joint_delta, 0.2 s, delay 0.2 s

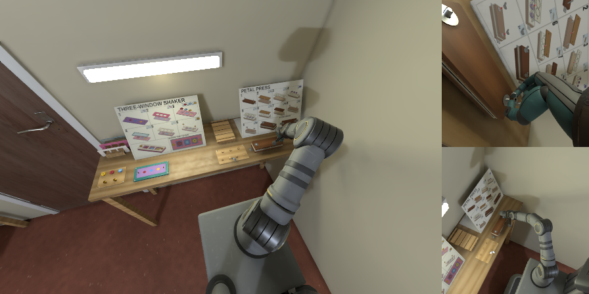R joints 55 46 16 93 1 1 -51, 488 -361 873, -3 -36 -93, 100 -8 0, 4, tips 16 27 91, 15 48 92, 5 38 55. Torso joints 578. Base. Camera 12 138 1543, 59 -16 -79, -26 -96 0

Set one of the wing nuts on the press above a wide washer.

R499509499496499495499497t500503499i501496498m500500501 B500500500
